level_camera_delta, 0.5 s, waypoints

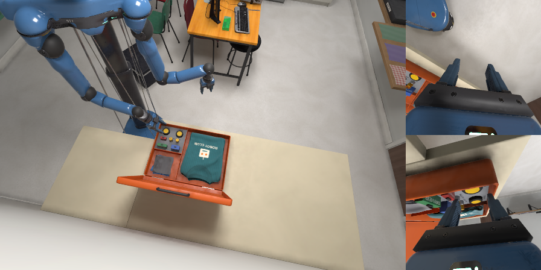R -225 1297 671, 66 74 -12, 18 -1 98, 62. L 89 1181 933, 0 100 0, 94 0 33, 60. Base. Camera 1377, 5 90 43, 100 -5 0

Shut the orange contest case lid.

R408420486501504504500 L497494422488486487497 B500500500
